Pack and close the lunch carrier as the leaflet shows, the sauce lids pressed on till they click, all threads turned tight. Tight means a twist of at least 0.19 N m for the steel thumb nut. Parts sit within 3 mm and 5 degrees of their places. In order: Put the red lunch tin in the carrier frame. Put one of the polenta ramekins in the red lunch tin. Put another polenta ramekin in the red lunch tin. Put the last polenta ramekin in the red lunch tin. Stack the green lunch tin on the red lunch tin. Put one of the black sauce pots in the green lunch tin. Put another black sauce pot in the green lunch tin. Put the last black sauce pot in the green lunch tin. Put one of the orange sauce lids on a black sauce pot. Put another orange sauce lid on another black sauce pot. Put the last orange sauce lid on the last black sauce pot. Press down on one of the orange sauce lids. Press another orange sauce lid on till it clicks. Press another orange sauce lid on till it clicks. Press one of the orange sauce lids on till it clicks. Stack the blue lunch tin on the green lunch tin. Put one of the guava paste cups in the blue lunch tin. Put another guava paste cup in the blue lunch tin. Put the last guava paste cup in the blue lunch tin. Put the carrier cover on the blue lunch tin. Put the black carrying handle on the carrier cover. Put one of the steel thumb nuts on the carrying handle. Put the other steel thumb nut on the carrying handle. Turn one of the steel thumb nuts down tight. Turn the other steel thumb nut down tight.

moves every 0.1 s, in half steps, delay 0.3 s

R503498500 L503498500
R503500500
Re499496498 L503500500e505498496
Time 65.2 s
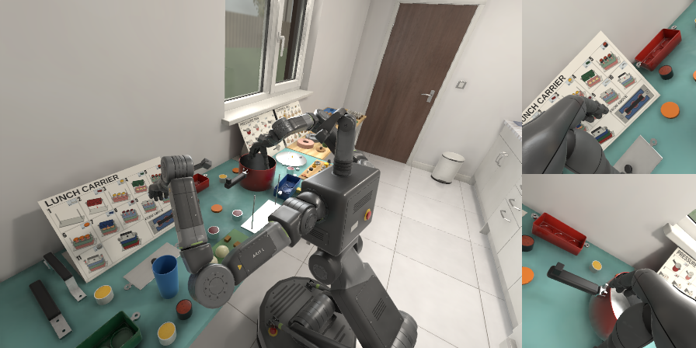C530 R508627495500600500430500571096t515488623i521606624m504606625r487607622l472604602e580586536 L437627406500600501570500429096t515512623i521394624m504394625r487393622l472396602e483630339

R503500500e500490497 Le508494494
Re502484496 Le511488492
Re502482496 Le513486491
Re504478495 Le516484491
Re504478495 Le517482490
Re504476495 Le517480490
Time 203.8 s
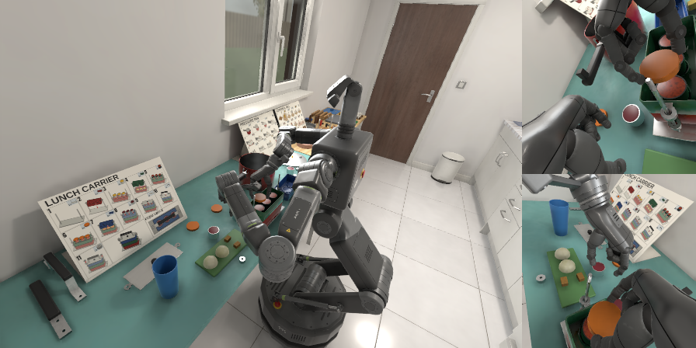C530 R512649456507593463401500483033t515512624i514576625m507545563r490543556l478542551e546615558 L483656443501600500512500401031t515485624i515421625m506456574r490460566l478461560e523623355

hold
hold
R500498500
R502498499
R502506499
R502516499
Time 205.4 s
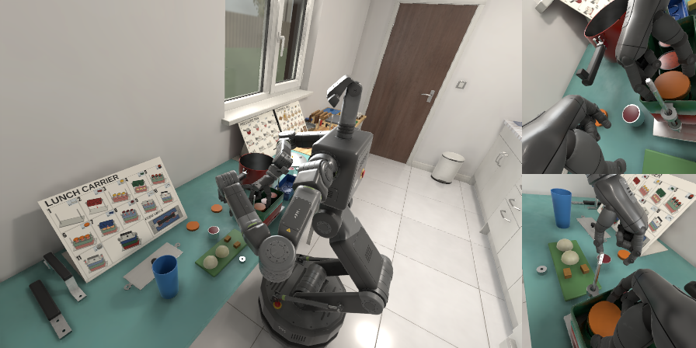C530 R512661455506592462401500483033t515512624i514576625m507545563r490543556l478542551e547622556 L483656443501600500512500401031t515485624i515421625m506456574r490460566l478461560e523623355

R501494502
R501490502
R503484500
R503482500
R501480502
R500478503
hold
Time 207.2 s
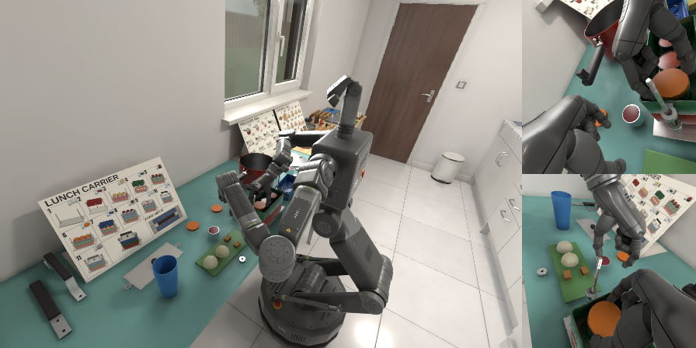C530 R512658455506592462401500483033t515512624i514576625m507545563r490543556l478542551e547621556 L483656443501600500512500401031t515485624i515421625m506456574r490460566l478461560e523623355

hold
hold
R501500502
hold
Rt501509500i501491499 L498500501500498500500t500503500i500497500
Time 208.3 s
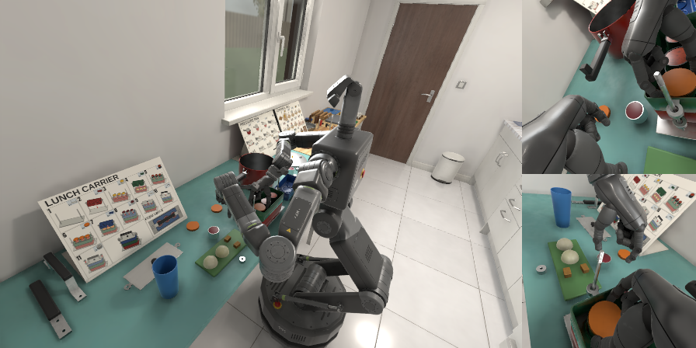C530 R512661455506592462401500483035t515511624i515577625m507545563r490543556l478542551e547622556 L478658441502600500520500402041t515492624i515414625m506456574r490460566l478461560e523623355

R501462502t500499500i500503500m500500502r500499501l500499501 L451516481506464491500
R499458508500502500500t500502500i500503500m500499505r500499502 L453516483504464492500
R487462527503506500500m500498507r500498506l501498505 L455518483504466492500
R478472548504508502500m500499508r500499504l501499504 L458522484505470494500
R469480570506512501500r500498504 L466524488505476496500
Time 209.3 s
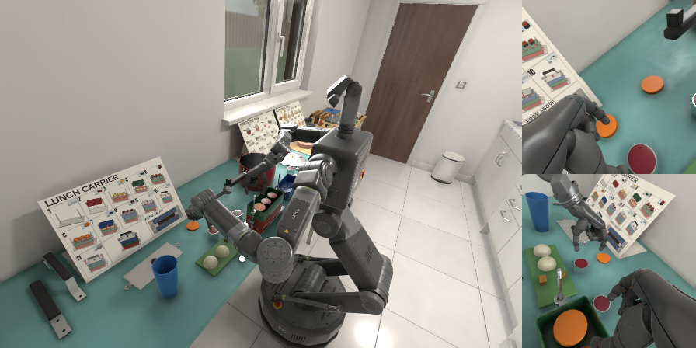C530 R505650469503594466400500492037t515511624i515582625m507543573r490540562l479539556e550613564 L456668433514598514568500427043t515493624i515414625m506456574r490460566l478461560e522625356

R527478604514528499500
R535476598513526498500r500501501
R544476597515526497500
R547476594514526495500
R552474594514526495500
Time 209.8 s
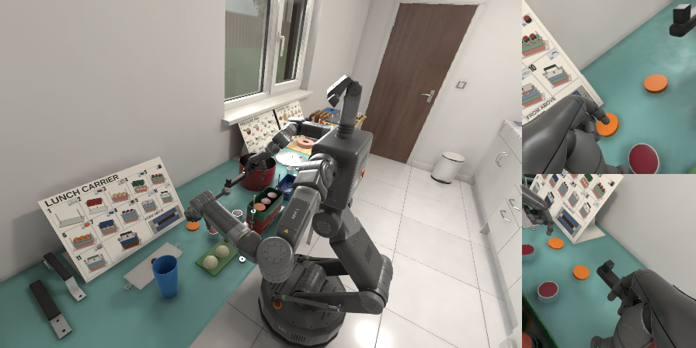C530 R506646499496598479402500518037t515511624i515582625m506543574r490539566l479539559e563606581 L456669433514598514569500428043t515493624i515414625m506456574r490460566l478461560e522625356

R553476592514526495500
R553478592512524493500
R553480592512522493500
R548484586511518494500
R544490577506516495500
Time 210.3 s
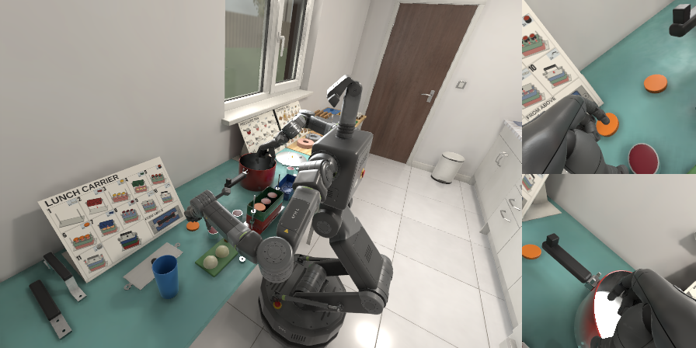C530 R518641522496599490408500538037t515511624i515582625m506543574r490540566l479539559e575600590 L456669433514598514569500428043t515493624i515414625m506456574r490460566l478461560e522625356

R535502561505512496500
R525510544505508496500
R514510522
hold
hold
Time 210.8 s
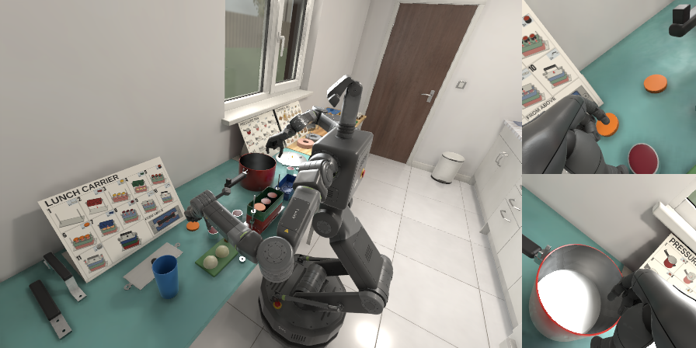C530 R530638543499600498415500553037t515511624i515582625m506543574r490540566l479539559e594596598 L456669433514598514569500428043t515493624i515414625m506456574r490460566l478461560e522626356

hold
hold
hold
R500500503
L502498503
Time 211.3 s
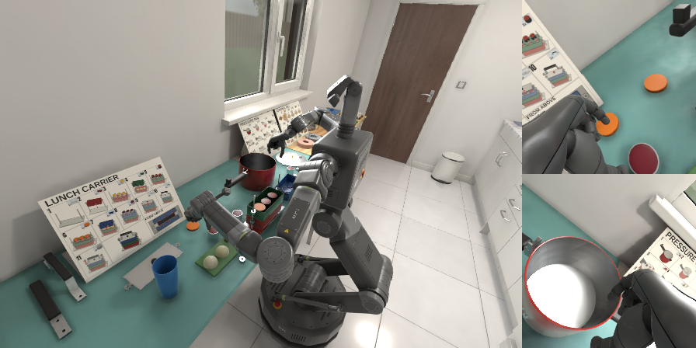C530 R531639546500600500416500554037t515511624i515582625m506543574r490540566l479539559e596597599 L456669433514598514569500428043t515493624i515414625m506456574r490460566l478461560e522626356

hold
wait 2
B500496500
B500485500
B501470501
B501457501
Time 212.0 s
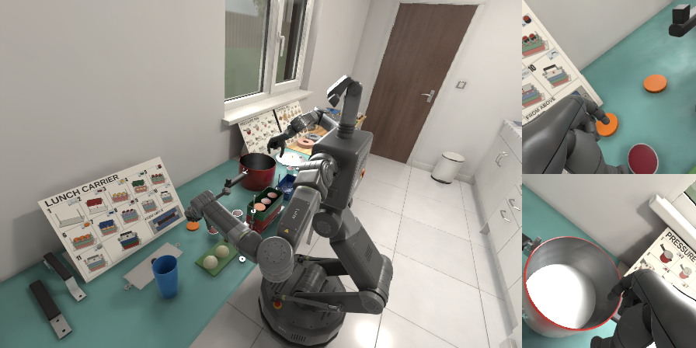C530 R531639546500600500416500554037t515511624i515582625m506543574r490540566l479539559e596597599 L456669433514598514569500428043t515493624i515414625m506456574r490460566l478461560e523626357

R507500512 B501447501
L504496505500500500500 B501443501
L500498500 B501445501
B501452501
B501465501
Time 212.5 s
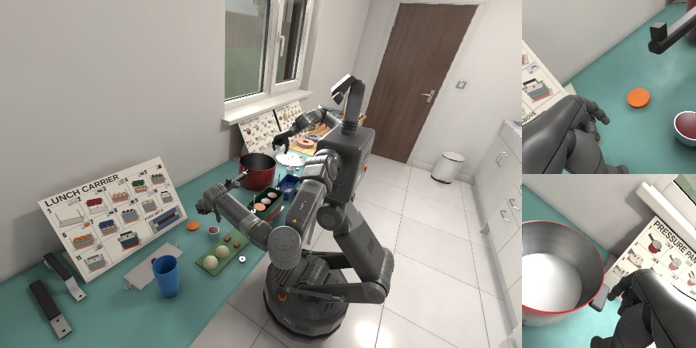C530 R540639561500600500416500554037t515511624i515582625m506543574r490540566l479539559e607597614 L465669448514598514569500428043t515493624i515414625m506456574r490460566l478461560e532625371

B500480500
hold
hold
hold
hold
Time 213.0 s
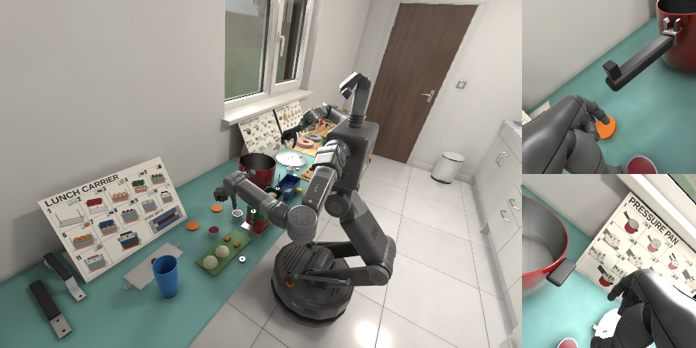C530 R552639581500600499416500553037t515511624i515582625m506543574r490540566l479539559e616597633 L478668468514598514570500428043t515493624i515414625m506456574r490460566l478461560e544626391

hold
hold
L501498502
hold
hold
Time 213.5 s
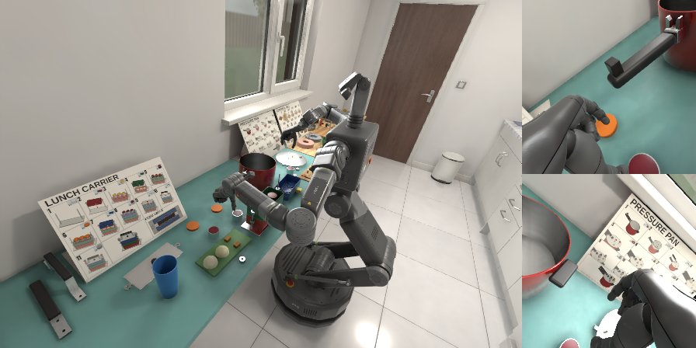C530 R552639580500600500416500553037t515511624i515582625m506543574r490540566l479539559e617597633 L477669466514598515570500428043t515493624i515414625m506456574r490460566l478461560e544626390

hold
L482500513
L463502524
L453506530
L450510527
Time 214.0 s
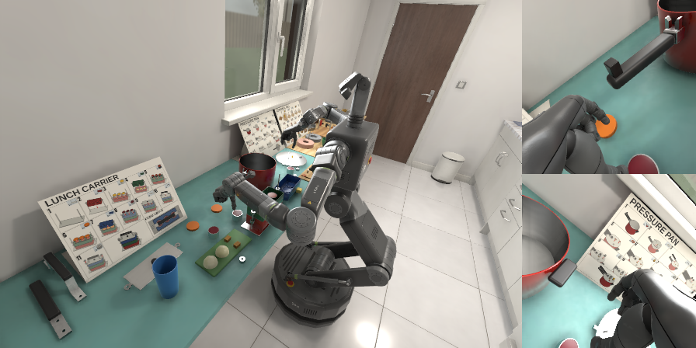C530 R552639580500600500415500553037t515511624i515582625m506543574r490540566l479539559e617597633 L477669466515598515570500428043t515493624i515414625m506456574r490460566l478461560e542625391

L452512526500500500500
L461520524
L474524519
L488514511
L498502504
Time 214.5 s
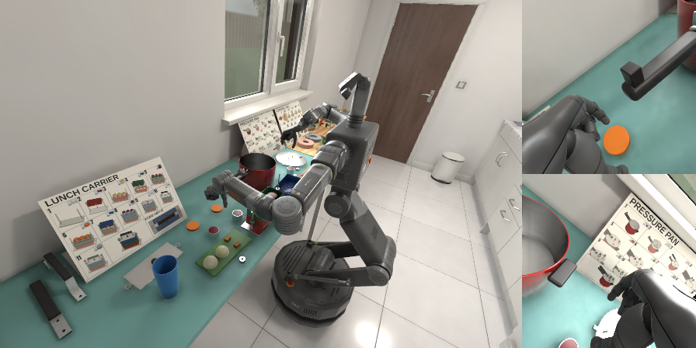C530 R552639580500600500416500553037t515511624i515582625m506543574r490540566l479539559e617597633 L464672473515598514570500428043t515493624i515414625m506456574r490460566l478461560e530624398

hold
hold
hold
L501500502
L502512503
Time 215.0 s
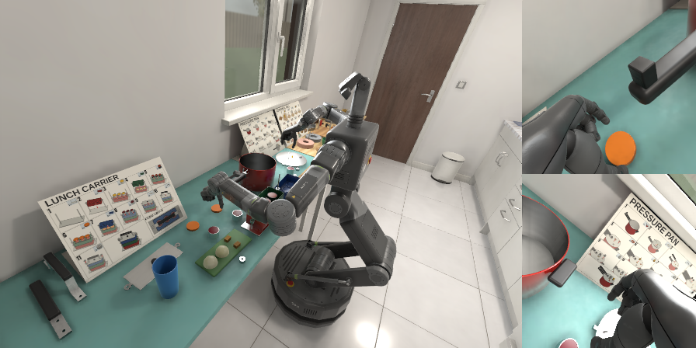C530 R552639580500600500415500553037t515511624i515582625m506543574r490540566l479539559e617597633 L462675475515598514570500428043t515493624i515414625m506456574r490460566l478461560e530627400

L501524504500502500500
L501530502
L501530502
L501526502
L502518503
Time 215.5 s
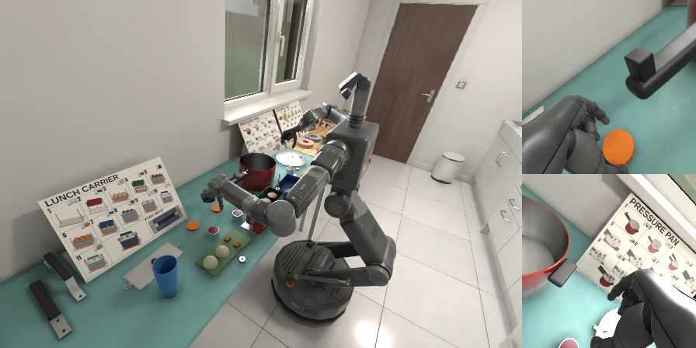C530 R552639580500600500416500553037t515511624i515582625m506543574r490540566l479539559e617597633 L462679475515598514569500428043t515493624i515414625m506456574r490460566l478461560e530629401

L501506502
hold
L503502500
hold
Lt500495500i500503500
Lt500493500i500505500
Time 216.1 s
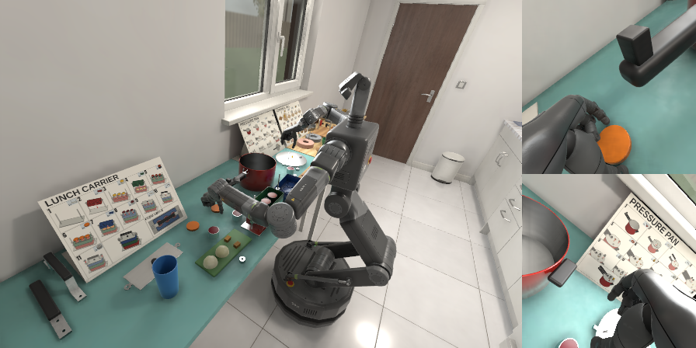C530 R552639580500600500415500553037t515511624i515582625m506543574r490540566l479539559e617597633 L461684475515598514569500428043t515493624i515414625m506456574r490460566l478461560e530632402

hold
Li500505500
Li500505500
Lt500496500i500505500
Lt500496500i500505500
Lt500495500i500505500
Lt500500501i500501500
Lt500496500i500504500
Lt501492499i501508499m500500497r500499498l500500498
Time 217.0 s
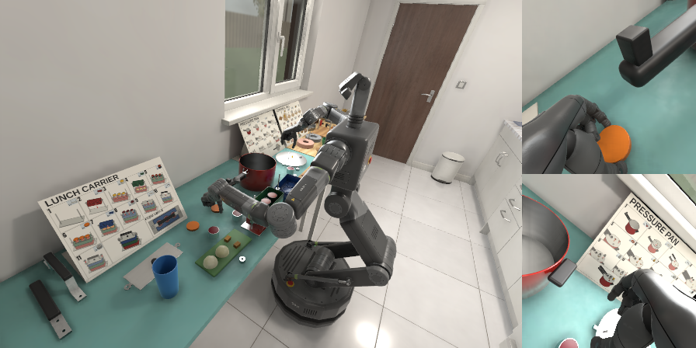C530 R552639580500600500415500553037t515511624i515582625m506543574r490540566l479539559e617597633 L462684476515598514569500428035t515488624i515420625m506456574r490460566l478461560e530632402

Lt500488499i501512499r500500497l501500497
L503500500m500500497
L501488502t500487499i501512499m500500497r500500497l501499497
L501474502i501512498m500500497r500500497
L501456502501504502500m500500497l500500498
L503444500500506500500m500500497r500500497l500500498
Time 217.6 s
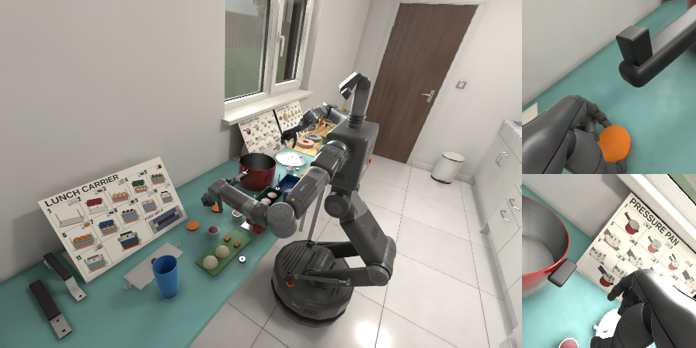C530 R552639580500600500415500553037t515511624i515582625m506543574r490540566l479539559e617597633 L462683475515598514569500428032t515486624i515422626m506456571r490460563l479460557e530631402

L506430498500508500500
L512420496500512500500m500500497r500499497l500499498
L522418493500516500500
L533420488500518500500m500500497l500499498
L546434481499518498500e517456473
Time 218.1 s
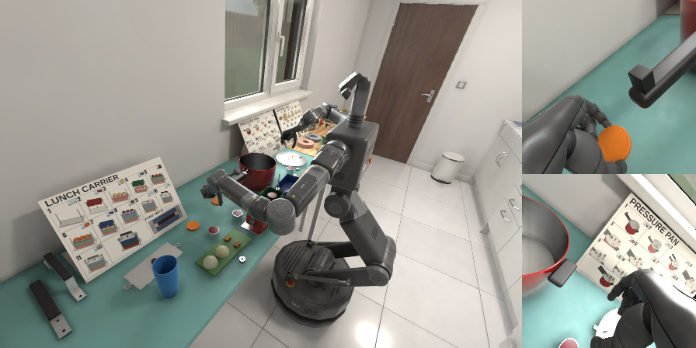C530 R552639580500600500415500553037t515511624i515582625m506543574r490540566l479539559e617597633 L463668475516598514564500423032t515486624i515422625m506456566r490460559l479460553e529624399

L556450478499518498500m500499498r500499499e528484474
L565470477500518500500
L570484473502518499500
L579492472499518498500r499499499l500499499
L587494476499520498500
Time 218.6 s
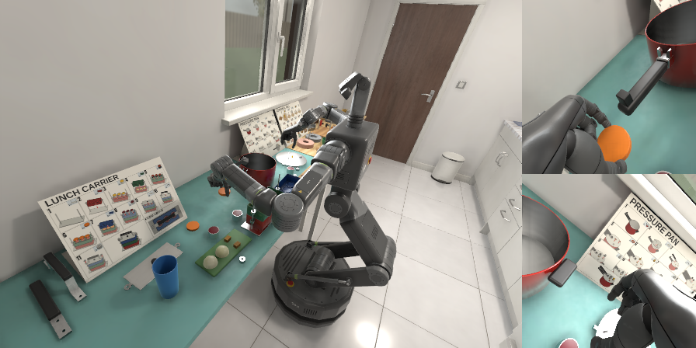C530 R552639580500600500415500553037t515511624i515582625m506543574r490540566l479539559e617597633 L473653471517598511552500415032t515486624i515422625m506455563r490459557l478459552e532616394

L590492484499520498500
L587490490500520500500
L586488502500518500500
L587486510500518497500
L586490516500516497500
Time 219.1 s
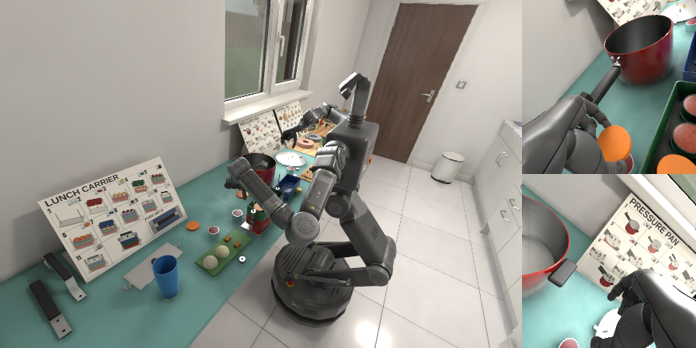C530 R552639580500600500415500553037t515511624i515582625m506543574r490540566l479539559e617597633 L497651464518598507535500406032t515486624i515422625m506455563r490458556l478458551e548633391

L580496518499514498500
L561508515499512498500
L540516510
L519514506502504499500
hold
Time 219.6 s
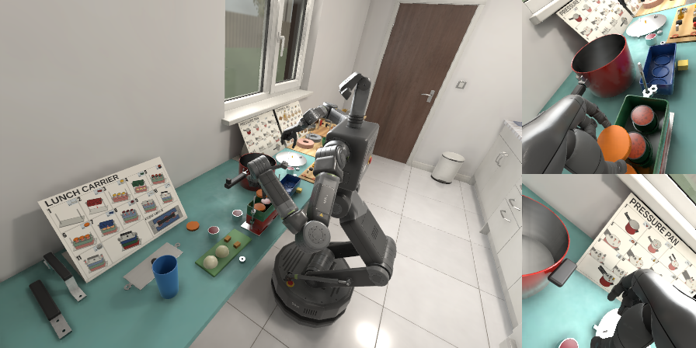C530 R552639580500600500415500553037t515511624i515582625m506543574r490540566l479539559e617597633 L516649467519598505523500403032t515486624i515422625m506455563r490458556l478458551e556638392

hold
hold
L500498503
hold
L500500503
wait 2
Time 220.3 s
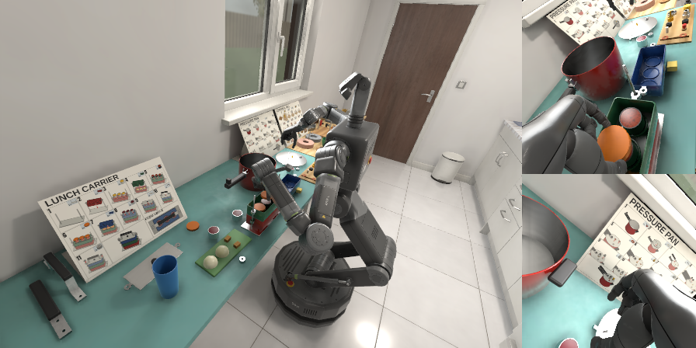C530 R552639580500600500415500553037t515511624i515582625m506543574r490540566l479539559e617597633 L520652467520598505520501402032t515486624i515422625m506455563r490458556l478458551e559641392

hold
L498510501
L500522503
L500526503
L500524503
L500520500
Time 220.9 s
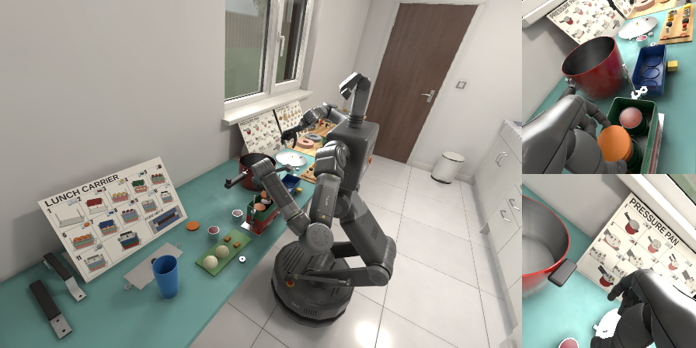C530 R552639580500600500415500553037t515511624i515582625m506543574r490540566l479539559e617597633 L520653468520598505520501402032t515486624i515422625m506455563r490458556l478458551e559641392

L500518500e510498497
L501514502e508496497
L500510503498500501500e504500499
L500506503
hold
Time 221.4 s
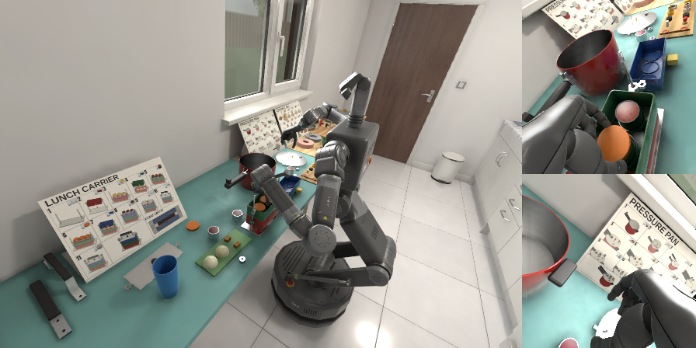C530 R552639580500600500415500553037t515511624i515582625m506543574r490540566l479539559e617597633 L520659468520598505521501402032t515486624i515422625m506455563r490458556l478458551e563643392

hold
L500498500t501491499i501509499
Lt500497500i500503500
Lt500501500i500499500
L500496503t500501500i500499500
L500486503t500502500i500498500
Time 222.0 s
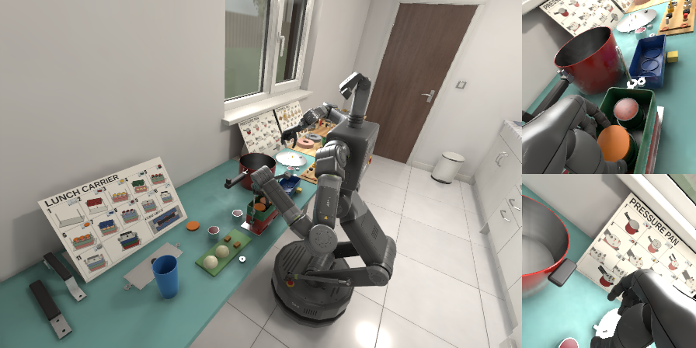C530 R552639580500600500415500553037t515511624i515582625m506543574r490540566l479539559e617597633 L520661468520598504521500402033t515487624i515422625m506455563r490458556l478458551e563643392

L500474503t500502500i500498500
L498462501500498500500t500502500
L493454500499496498500t500501500i500498500m500501503r500501502l500501501
L476450498499494498500t500499500m500501507r501503503l501502505
L453452497500490497500t500499500m500502508r500502506l500502503
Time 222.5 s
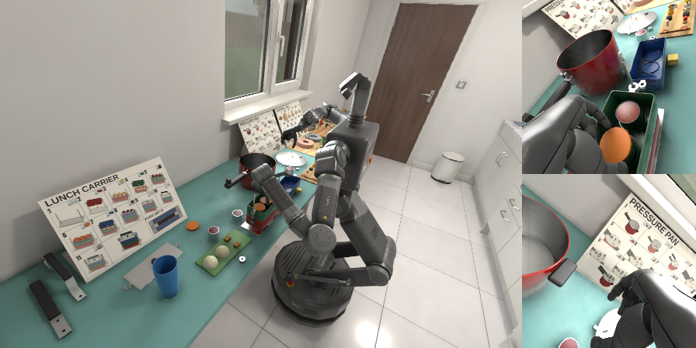C530 R552639580500600500416500553037t515511624i515582625m506543574r490540566l479539559e617597633 L519657468520598504521500402037t515489625i515419625m506455563r490458556l478458551e562642392

L424464494500484497500m500501507r500501504l501502505
L402480492500480497500m500500505r500500503l500500503
L393498489502476496500r500500502l500500503
L390510489502474496500r500500502l500500502
L389518487502474496500m500500501r500500502
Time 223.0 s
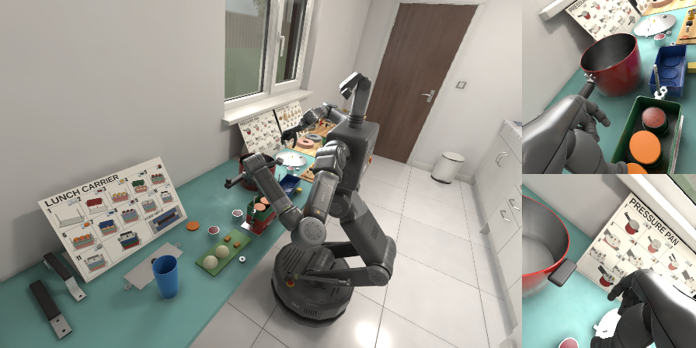C530 R552639580500600500416500553037t515511624i515582625m506543574r490540566l479539559e617597633 L507646467521597506530500405036t515489625i515418625m506457572r490460561l478460555e551635391

L390522489502472496500r500500502l501500501e457448502
L391526491502470496500r500500502l501500501
L393526489502472496500r500500502
L406522487503476498500
L422518485503478500500l500501501e469472515
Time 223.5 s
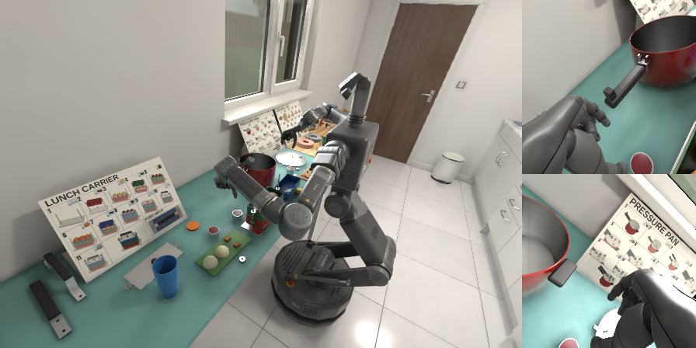C530 R552639580500600500416500554037t515511624i515582625m506543574r490540566l479539559e617597633 L475651463524596515554499416036t515489625i515418625m506457574r490460565l479460558e537620392

L429518485503478500500e473528527
L421520481503478498500e465558543
L408524473503476498500e459560555
L422524451503476498500e473534537
L449524428503476498500
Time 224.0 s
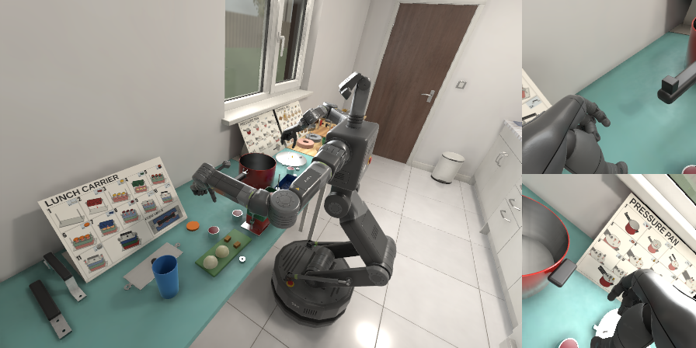C530 R552639580500600500415500553037t515511624i515582625m506543574r490540566l479539559e617597633 L452656459523595522570499429036t515489625i515418625m506457574r490460566l479461560e527618398

L479540428502478499500
L501560447503482500500
L507566470502486499500
L505556486502490499500
L503532498
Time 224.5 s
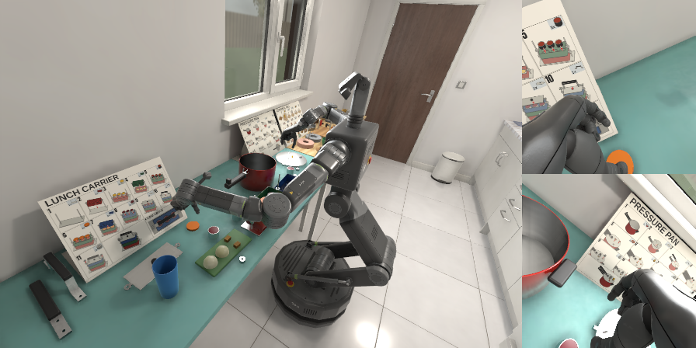C530 R552639580500600500415500553037t515511624i515582625m506543574r490540566l479539559e617597633 L440667444520593530583500444036t515489625i515418625m506457574r490460566l479461560e526623402

L503512500498498501500
hold
hold
hold
hold
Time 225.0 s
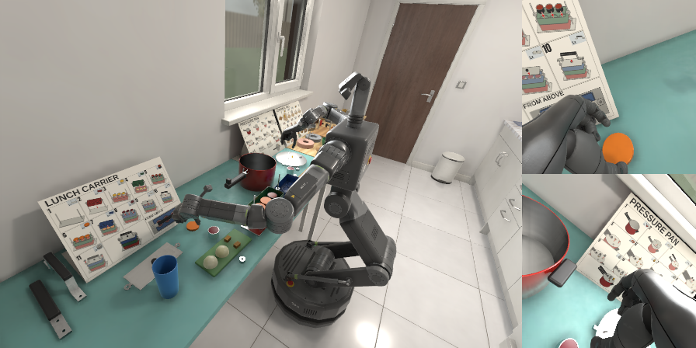C530 R552639580500600500415500553037t515511624i515582625m506543574r490540566l479539559e617597633 L441675442519593531586500449036t515489625i515418625m506457574r490460566l479461560e527626401

hold
L503496500
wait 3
L502510503t500504500i500496500
L501526504503502500500
L501534504
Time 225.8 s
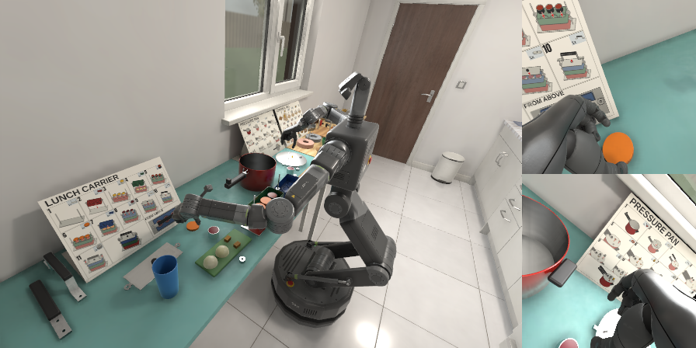C530 R552639580500600500415500553037t515511624i515582625m506543574r490540566l479539559e617597633 L441675442519593531586500449036t515489625i515418625m506457574r490460566l479461560e528626401

L501532504
L501524502
L501516502
L501506502
L503502500
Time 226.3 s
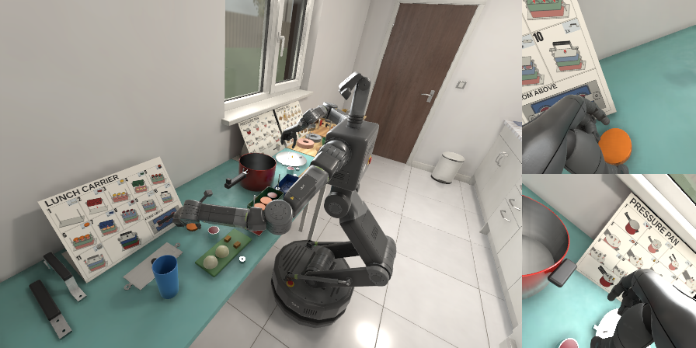C530 R552639580500600500416500553037t515511624i515582625m506543574r490540566l479539559e617597633 L441682443520593532585500448042t515493625i515414625m506457574r490460566l479461560e527631404

hold
Lt499500500
Lt499497500i500503500
Lt499495500i500505500
hold
Li500505500
Lt499496500i500505500
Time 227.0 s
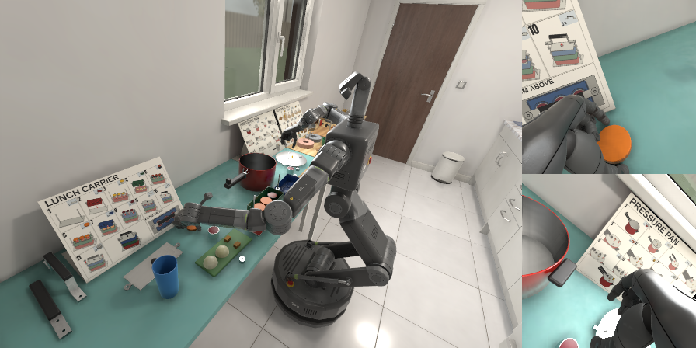C530 R552639580500600500416500553037t515511624i515582625m506543574r490540566l479539559e617597633 L441684442519593532585500448041t516493624i515415625m506457574r490460566l479461560e527631404

Lt499496500i500505500
Lt499496500i500505500
Lt499496500i500505500
Lt499496500i500505500
Lt499498500i500502500
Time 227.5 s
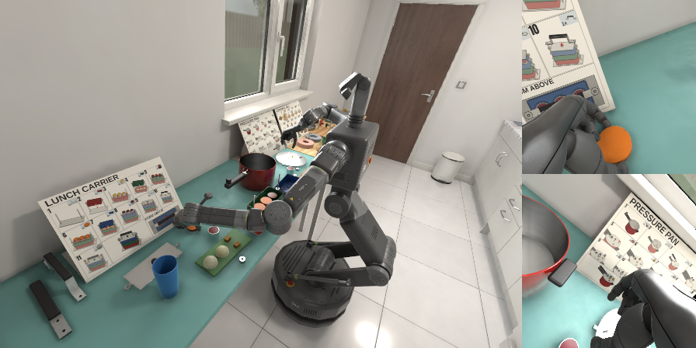C530 R552639580500600500415500553037t515511624i515582625m506543574r490540566l479539559e617597633 L441684442519593532585500448036t516490624i515421625m506457574r490460566l479461560e527631404

Lt500493499i501506499m500500498r500499499l500499499
Lt500488499i501510498m500500497r500500497l501500497
L502500503t500487499i501511498m500500497
L501486502t500486499i501512498m500500497r500500497l501499497
L501470502t500487499m500500497r500500497l501499497
L505454504500502500500t500487499m500500497r500500497
L514446505500506500500m500500497r500500497l500500498
L528438511501510502500
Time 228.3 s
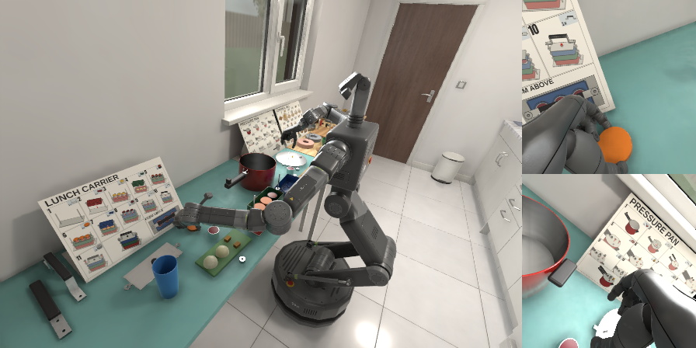C530 R552639580500600500415500553037t515511624i515582625m506543574r490540566l479539559e617597633 L441682442520593532585500448033t516488624i515425625m506457570r490460562l479460556e527630403

L546434518500512500500m500500497r500499497l500500498e523448461
L567436530502516499500e534456458
L581438539502518499500t501487499m500500497l500499498e539484466
L591446542500520500500
L591452540500522500500m500499498r499499499l500499499
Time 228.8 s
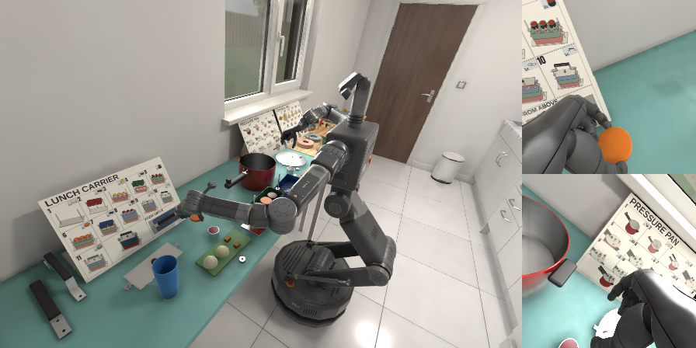C530 R552639580500600500415500553037t515511624i515582625m506543574r490540566l479539559e617597633 L448667445521593531581500442033t515488624i515425625m506457566r490460558l479460553e532620395

L595460542500524497500
L595462542500524497500
L596464543500524500500m500499499r500499499l500499499
L599466544500526500500
L599468544500526497500
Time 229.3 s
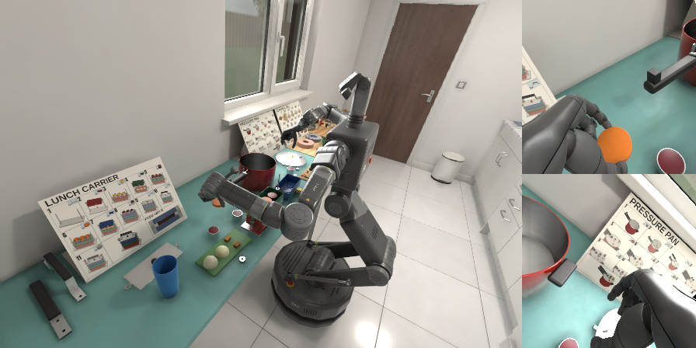C530 R552639580500600500416500553037t515511624i515582625m506543574r490540566l479539559e617597633 L469656455526593527570501428033t515488624i515425625m506456563r490459557l478459552e541623391

L596470543500524497500
L598472545502522499500e514508499
L599474546500522500500
L599480546499522498500
L598490545500520497500
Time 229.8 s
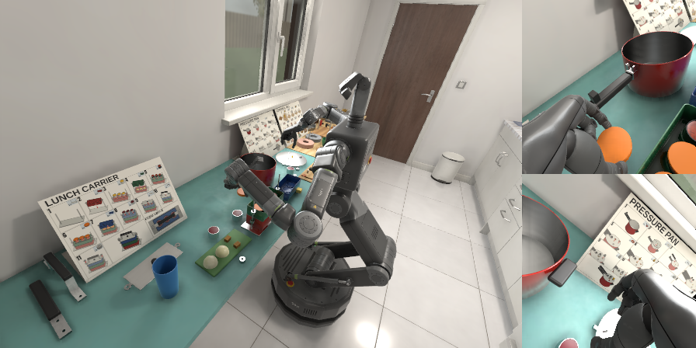C530 R552639580500600500415500553037t515511624i515582625m506543574r490540566l479539559e617597633 L495647466532593520552500415034t515488624i515425625m506455562r490458556l478458551e548629390

L588508539502518499500
L575524534502514499500
L549536523502510499500
L525538514500508500500t502487499r500499500
L509526506500504500500
